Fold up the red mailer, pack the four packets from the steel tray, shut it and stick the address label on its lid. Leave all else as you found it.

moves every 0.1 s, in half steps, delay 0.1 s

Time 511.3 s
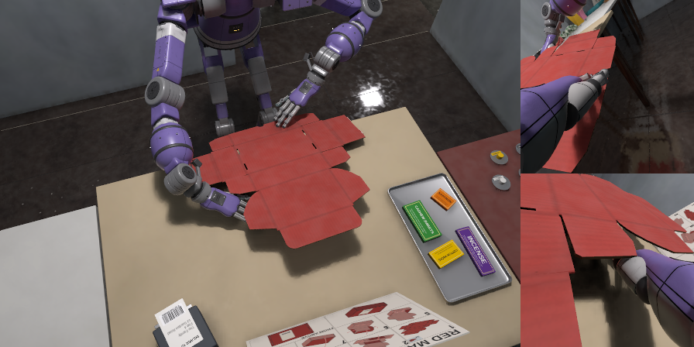C559 R477778381518598494593481468029t555604574i527643597m505653602r482645597e423728458 L526783485490599490570514570030t555396574i527356597m505347602r483355597e592737566

R529502501 L485458477503490497500r499501502
L471440463505482495500
R498500499t501499500 L460436456505476495500r500499499
Rt501499500 L447450451505470497500
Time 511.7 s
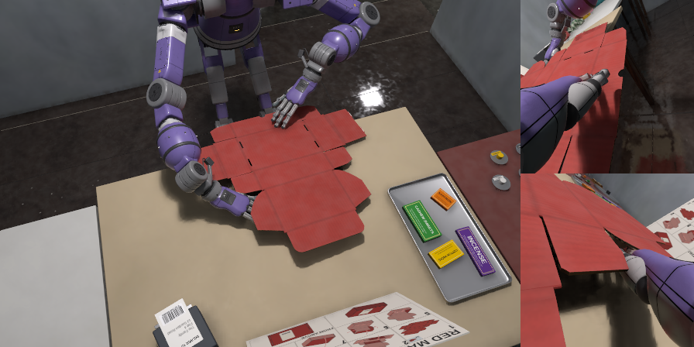C559 R482779382519598492591479464029t555604574i527643597m505653602r482645597e424730459 L523775480493599492563511577029t555396574i527356597m505347602r482356599e590742560

Rt500499500i500500499 L432470445502466499500
Rt499500500 L422486442502462499500
L416490442503460497500
L415490444503462497500
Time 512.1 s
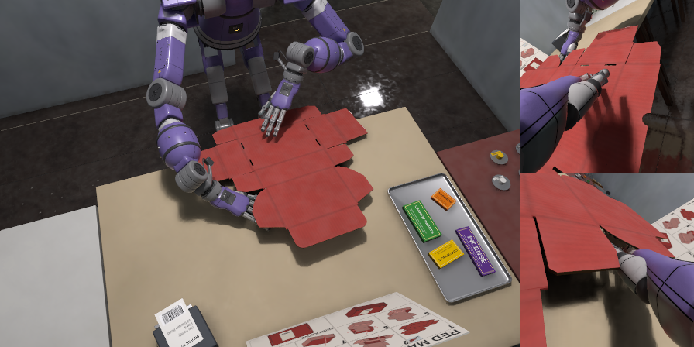C559 R482779381519598492591479464030t555604574i527643597m505653602r482645597e424730459 L509769469496600494542508590029t555396574i527356597m505347602r482356598e576756538

Ri500499501 L414490442503460497500
L428504452502466499500
L447526465501476498500
Ri500500501 L474546483501488498500
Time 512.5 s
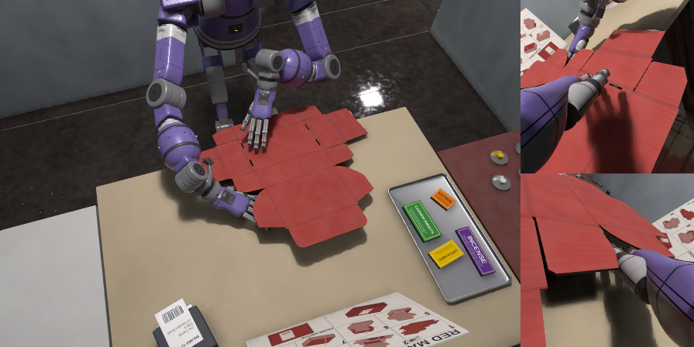C559 R482779381519598492591479464029t555604574i527642597m505653602r482645597e424730459 L493768458499600495517505598030t555396574i527356597m505347602r482356598e553762518

Ri500500501 L489554493
Rt503499500i500501500 L498558499
Rt501500500i500501499 L502564501
Ri501500500 L502558501m501503504r501501501
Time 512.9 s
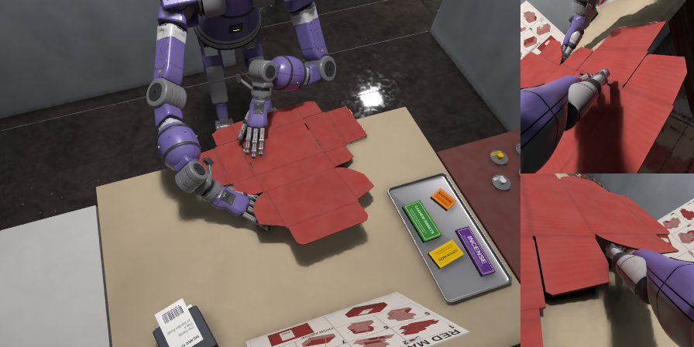C559 R482779382519598492591479464030t556603574i526643598m505653602r482645597e424730459 L490778456499600493513507599032t555396574i527355595m503342596r482354595e550765520

Ri500501499 Li500502502m501504505r501502503
Rt500501499i500500499 L503534503i500505506r501505506
Rt500501499i500501498 Li500505506m502507509r501506508
Rt500501499i500501498 Li501505506m502509512r501505506
